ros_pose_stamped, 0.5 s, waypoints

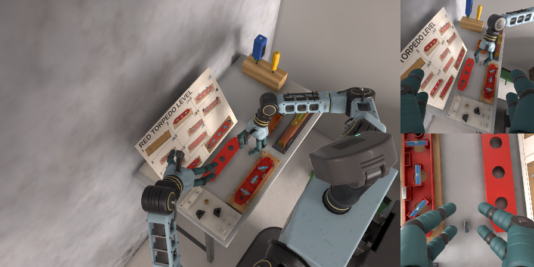R 399 -213 858, 2 41 -91, 100 -6 0, 29, tips 19 -22 131, 19 23 131, -19 23 131, -19 -23 131. L 435 82 1181, 17 -76 -63, -96 -28 9, 112, tips 19 66 131, 19 -66 131, -19 -66 131, -19 66 131. Base. Camera 114 412 2204, 31 -37 -88, -80 -60 -3
right_pose: {position: {x: 0.3992, y: -0.2134, z: 0.8584}, orientation: {x: -0.712, y: -0.670, z: -0.153, w: 0.145}}
right_gripper: {position: 0.0286}
right_thumb: {thumb_x: 0.0186, thumb_y: -0.0223, thumb_z: 0.1308}
right_index: {index_x: 0.0186, index_y: 0.0225, index_z: 0.1311}
right_middle: {middle_x: -0.0186, middle_y: 0.0228, middle_z: 0.1312}
right_ring: {ring_x: -0.0186, ring_y: -0.0228, ring_z: 0.1313}
left_pose: {position: {x: 0.4350, y: 0.0820, z: 1.1808}, orientation: {x: 0.734, y: -0.526, z: 0.319, w: 0.287}}
left_gripper: {position: 0.1117}
left_thumb: {thumb_x: 0.0186, thumb_y: 0.0661, thumb_z: 0.1310}
left_index: {index_x: 0.0186, index_y: -0.0662, index_z: 0.1310}
left_middle: {middle_x: -0.0186, middle_y: -0.0662, middle_z: 0.1310}
left_ring: {ring_x: -0.0186, ring_y: 0.0662, ring_z: 0.1310}
base: {forward: 0.0000, left: 0.0000, turn_left: 0.000}

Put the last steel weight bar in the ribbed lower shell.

right_pose: {position: {x: 0.3975, y: -0.2135, z: 0.8514}, orientation: {x: -0.694, y: -0.690, z: -0.145, w: 0.149}}
right_gripper: {position: 0.0273}
right_thumb: {thumb_x: 0.0186, thumb_y: -0.0203, thumb_z: 0.1308}
right_index: {index_x: 0.0186, index_y: 0.0201, index_z: 0.1311}
right_middle: {middle_x: -0.0186, middle_y: 0.0203, middle_z: 0.1312}
right_ring: {ring_x: -0.0186, ring_y: -0.0198, ring_z: 0.1313}
left_pose: {position: {x: 0.4349, y: 0.0820, z: 1.1808}, orientation: {x: 0.734, y: -0.526, z: 0.319, w: 0.288}}
base: {forward: -0.0001, left: 0.0002, turn_left: 0.000}
